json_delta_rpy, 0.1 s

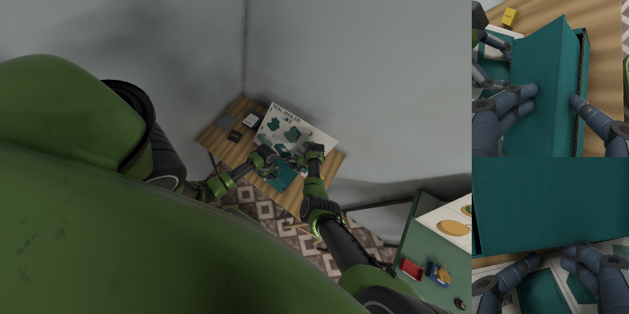R 574 -55 55, -5 50 -87, 3 87 49, 23, tips 0 -21 145, 12 19 147, -12 19 147. L 443 2 115, 38 -42 -82, -86 16 -48, 39, tips 0 31 145, 12 -24 146, -12 -27 147. Base. Camera 84 32 974, 35 22 -91, 53 -85 0

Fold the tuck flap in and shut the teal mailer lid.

{"left": {"position": {"x": -1.5, "y": 0.3, "z": -0.4}, "rotation": {"roll": 0.1, "pitch": 0.2, "yaw": 0.2}, "grip": 0.29, "thumb": {"thumb_x": 0.0, "thumb_y": 1.9, "thumb_z": 0.3}, "middle": {"middle_x": 0.0, "middle_y": -1.1, "middle_z": 0.0}}}
